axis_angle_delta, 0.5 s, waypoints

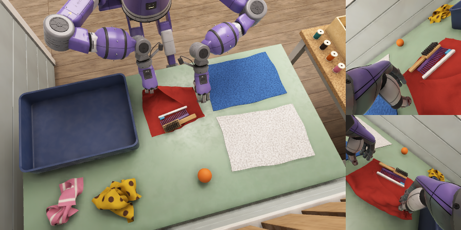R 434 -88 89, -10 0 -100, 100 -1 -10, 0, tips 15 42 125, 22 51 126, 4 49 126, -13 47 121. L 510 112 56, 0 0 -100, -100 1 0, 35, tips 15 -22 124, 21 -72 126, 4 -72 125, -12 -72 121. Base. Camera 955 -135 1040, -36 10 -93, 25 97 1

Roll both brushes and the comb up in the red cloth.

right position: -2.9 -0.5 0.5; rotation: 0.05 1.00 0.00 4.2; gripper: 0.0; thumb: 0.6 3.9 -2.0; index: -0.4 -2.4 -1.2; middle: 0.1 -1.3 -0.7; ring: 0.0 0.0 0.0
left position: -1.3 -0.8 0.8; rotation: 0.70 0.70 -0.15 0.1; thumb: 0.0 0.0 0.0; index: 0.0 0.1 0.0; middle: 0.0 0.0 0.0; ring: 0.0 0.0 0.0
base: 0.0 0.0 0.0
